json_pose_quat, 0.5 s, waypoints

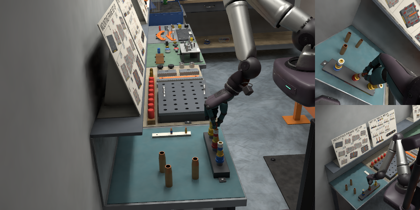R 391 40 138, 0 0 -100, 100 -7 0, 0, tips 9 38 124, 21 52 126, 6 45 70, -10 41 63, -22 40 56. Base. Camera 651 1075 753, -5 -89 -45, -100 8 -6
{"arm": {"position": [0.391, 0.040, 0.138], "rotation": [0.001, 0.731, 0.682, 0.002], "gripper": 0.000, "thumb": [0.009, 0.038, 0.124], "index": [0.021, 0.052, 0.126], "middle": [0.006, 0.045, 0.070], "ring": [-0.010, 0.041, 0.063], "little": [-0.022, 0.040, 0.056]}, "base": [0.000, 0.000, 0.000]}

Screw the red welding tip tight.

{"arm": {"position": [0.389, 0.038, 0.137], "rotation": [0.000, 0.731, 0.682, 0.001], "thumb": [0.017, 0.035, 0.124], "index": [0.016, 0.057, 0.126], "middle": [0.006, 0.045, 0.069], "little": [-0.021, 0.040, 0.055]}}
